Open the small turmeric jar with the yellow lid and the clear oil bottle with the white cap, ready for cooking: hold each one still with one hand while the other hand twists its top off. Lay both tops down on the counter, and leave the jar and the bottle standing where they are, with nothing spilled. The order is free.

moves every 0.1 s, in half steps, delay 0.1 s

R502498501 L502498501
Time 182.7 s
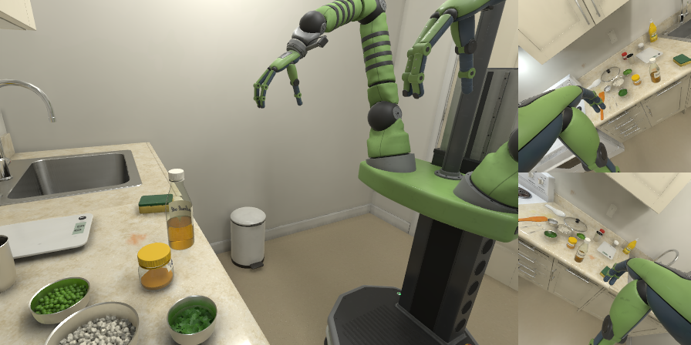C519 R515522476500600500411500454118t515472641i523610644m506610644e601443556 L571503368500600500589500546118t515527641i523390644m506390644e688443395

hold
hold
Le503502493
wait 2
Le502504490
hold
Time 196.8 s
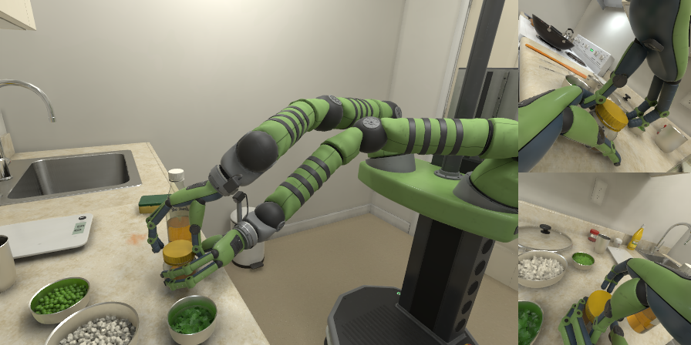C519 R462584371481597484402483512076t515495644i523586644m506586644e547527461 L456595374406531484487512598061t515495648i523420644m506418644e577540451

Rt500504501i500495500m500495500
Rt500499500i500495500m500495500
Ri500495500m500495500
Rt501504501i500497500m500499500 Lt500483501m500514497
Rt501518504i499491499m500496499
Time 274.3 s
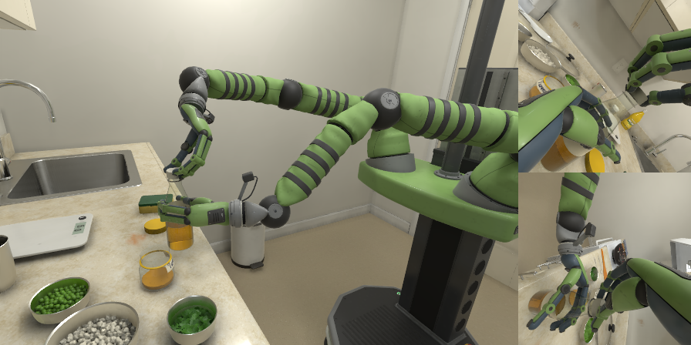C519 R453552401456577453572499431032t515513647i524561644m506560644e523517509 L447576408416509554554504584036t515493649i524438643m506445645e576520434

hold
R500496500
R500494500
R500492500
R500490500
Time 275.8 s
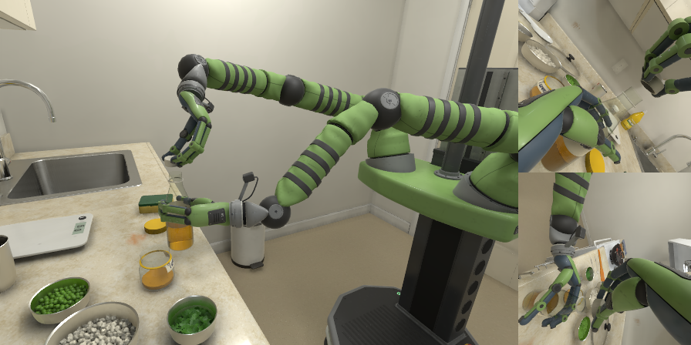C519 R452545401456577453572500431032t515514647i524560644m506561645e525514506 L447576407416509553554504584036t515493649i524438643m506445645e576520434

hold
R488504517500508500500 L504502500t499486501i498512497m500506498
R469510534500518500500 L504498500t501500500i500501500m500501500
R445520558502530501500 Lt500501499i500499500m500499500
R430526571501540498500e488508545 Lt500502498i500499500m500498500
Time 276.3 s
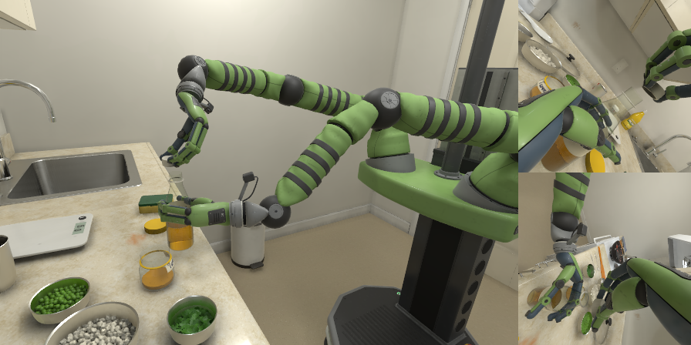C519 R449546404453577456568500427032t515514647i524560644m506561645e524514508 L447576407416509553554504584040t516495649i524436644m506444646e576519434

R414538582501550498500e489512548 Lt500500498i500499499m500498499
R404548586501558498500 L503496499t500500499i499500499m500499499
R398564579501564498500 Lt500512499i499489500m500490498
R400580564502570496500 Lt500523496i499476500m499482498
R414600535502570496500 Lt500528493i499465499m499473498
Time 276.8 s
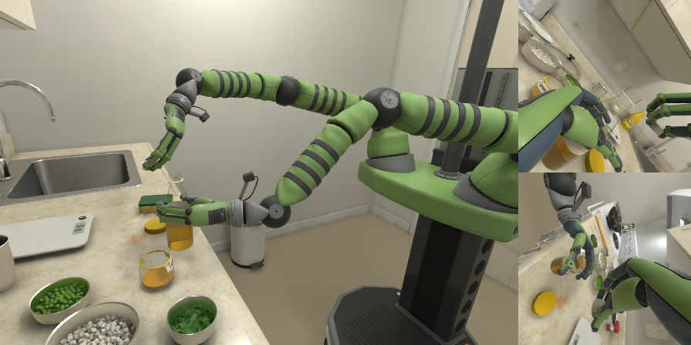C519 R430556421442578476537500407032t515514647i524560644m506561645e523515518 L447576408416508553554504584059t515505647i524427644m506436644e576519434

R428614509502570496500 L505496498t500517495i499477499m500470499
R445620486503564499500 L517494488i500491500m500477500
R459616475502556501500 L532488477i500501501e503482497
R472608474502544501500 L551480462m500496500e507466494
R482596476500532500500 L564472450t500501500e510454492
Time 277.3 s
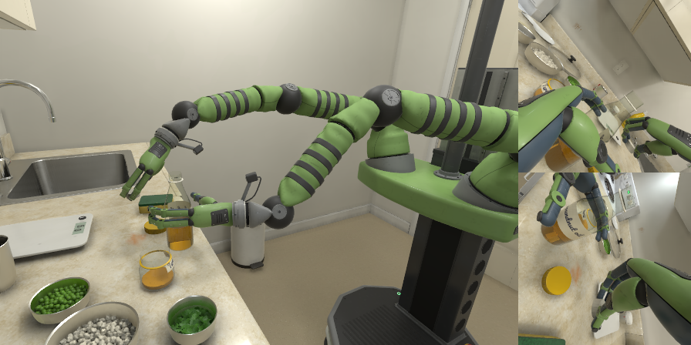C519 R415581423440580506491500400032t515514647i524560644m506561645e524523503 L451575405416508553554504584112t515527641i523400644m506400644e577516434

R491584485 L575464442e513444486
R498570490502510501500 L579460437t500499500e515440481
R503556497501504503500 L582456436t500498501e517440477
R504540500 L579456437t500497501e518444475
R504524500 L577456438t500497501e518448475
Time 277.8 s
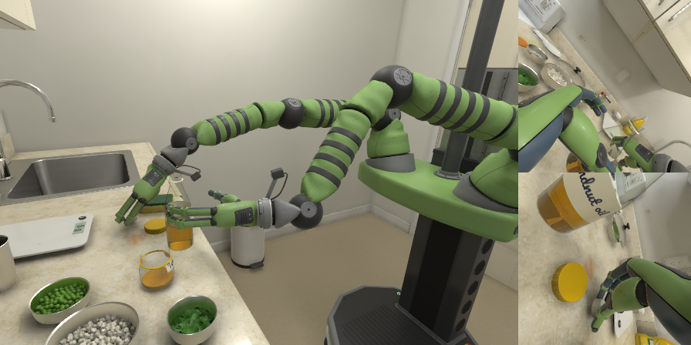C519 R413595422441580511482501402032t515514647i524560644m506561645e525533496 L466568393416508553553504584110t515526642i523401644m506400644e580504431

R504510500 L572458443t500496501e518452475
Rt502512501 L564462450t500496501e516458474
L555468457t500496500e514466478
L537478471t500496500
hold
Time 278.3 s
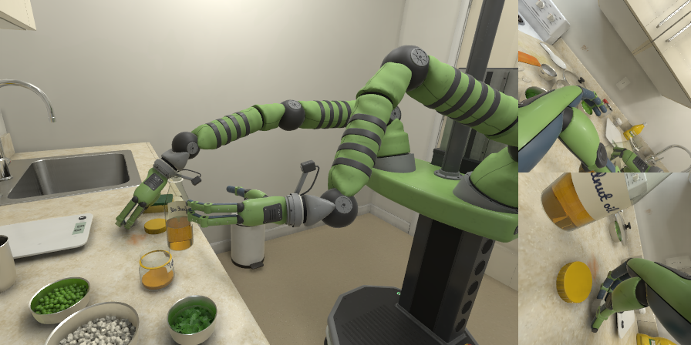C519 R413596422440580511482500402032t515513647i524560644m506560644e525534496 L478561383416508553554504584103t516519643i523401644m506400644e583495427

hold
hold
hold
Rt501506501i499495498m500498499
R506500501t500501500i500500501m500499500
Rt500499500i500501500m500501500
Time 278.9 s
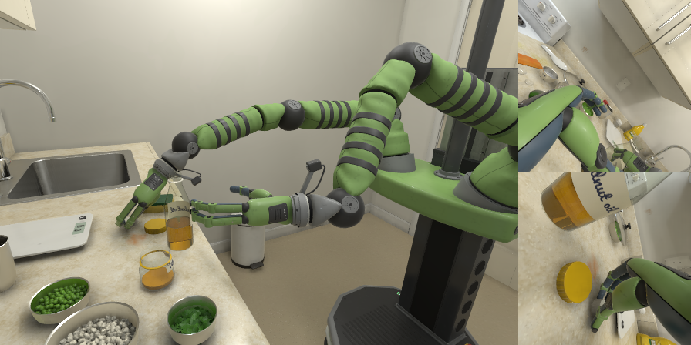C519 R413596422440580511482500402033t515512647i524560644m506560644e525534496 L479560383416508553554504584102t516518643i523401644m506400644e584495427

R506498501t500499500i500502500m500502500
Rt500498500i500503500m500503500
R506494501t500498500i500503500m500503500
R506480501t500492499i500514500m500512500
R505460502t500490498i500519499m500514499
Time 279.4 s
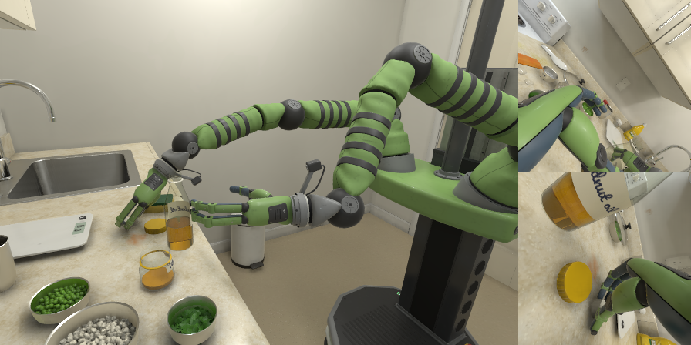C519 R413596422441580511482500402040t515509646i523563644m506564645e525533496 L479560383416508553554504584102t516518643i523401644m506400644e584495427

R510434507t500494499i500512500m500511499
R518416515t500499500i500503500
R534402527t500503501
R546398539
R556402550t500502500e510378584
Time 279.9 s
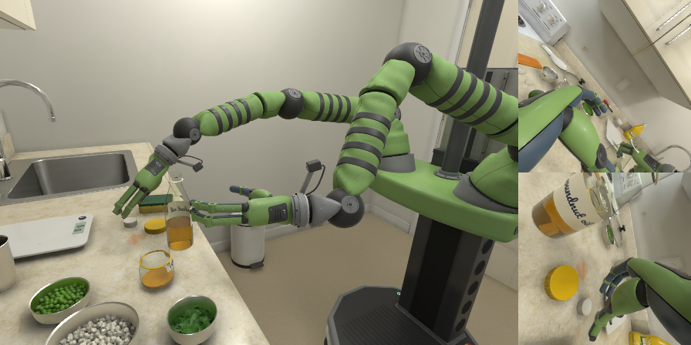C519 R416583424440579511482500402059t515503646i523577644m506577644e525516504 L478560383416508553554504584102t516518643i523401644m506400644e584494427

R562412552
R560424552
R555434547
R548444539
R540454534501500498500
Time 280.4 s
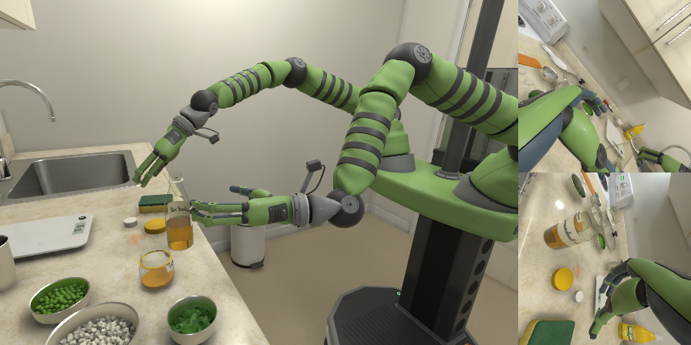C519 R427566434440579511482500402057t515505646i523577644m506577644e530495519 L479560383416508553554504584102t516518643i523401644m506400644e584495427

R528470521
hold
hold
hold
hold
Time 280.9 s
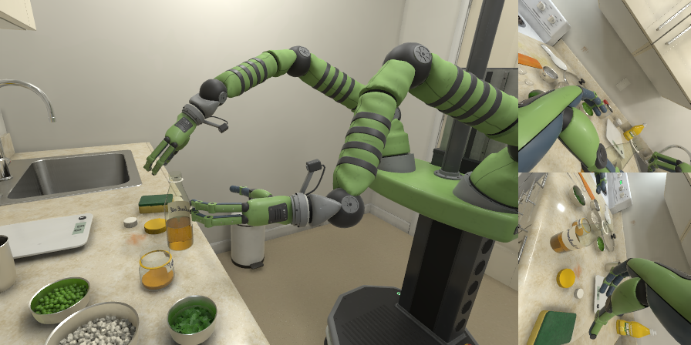C519 R431562438441580511482501402057t515505646i523577644m506577644e532490522 L478560383416508553554504584102t516518643i523401644m506400644e584495427

hold
hold
R503496499
hold
R503496497
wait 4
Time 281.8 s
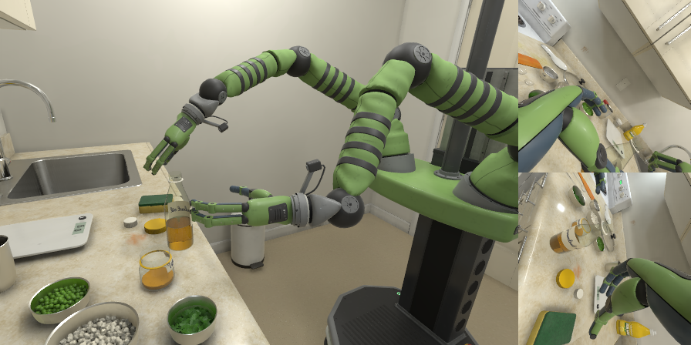C519 R431562438441580511482501402057t515505646i523577644m506577644e532490521 L479560383416508553554504584102t516518643i523401644m506400644e584495427

hold
hold
hold
hold
hold
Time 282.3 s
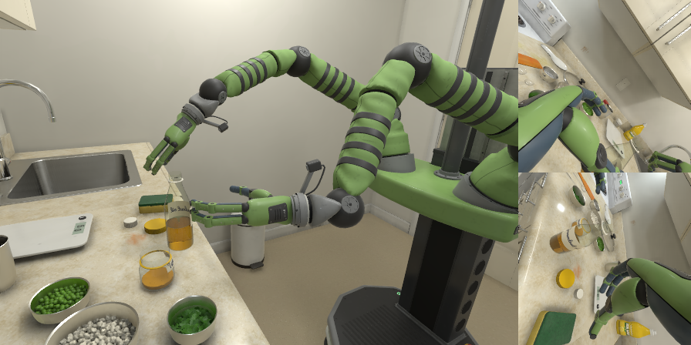C519 R431562438441580511482501402057t515505646i523577644m506577644e532490521 L479560383416508553554504584102t516518643i523401644m506400644e584495427

hold
hold
hold
hold
hold
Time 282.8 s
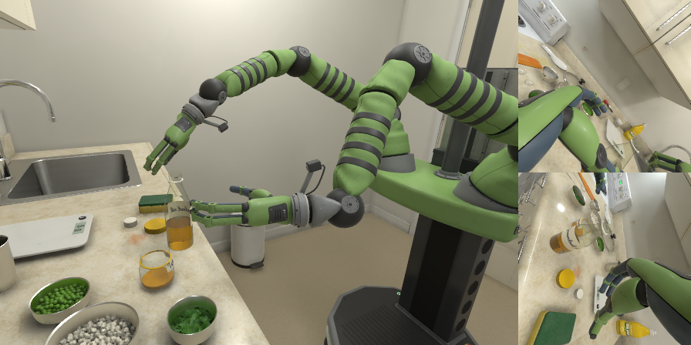C519 R431562438441580511482501402057t515505646i523577644m506577644e532490521 L479560383416508553554504584102t516518643i523401644m506400644e584495427

done
